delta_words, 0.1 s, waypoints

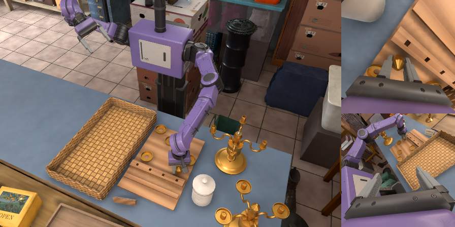R -334 667 1100, 61 66 -45, -73 24 -64, 94. L 42 1061 663, 0 100 0, -100 0 -6, 33. Base. Camera 1101, 0 72 70, 100 -1 0

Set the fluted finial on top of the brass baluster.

R away 1 L right 10 up 70 away 10 ccw 6 close 10 B500500500
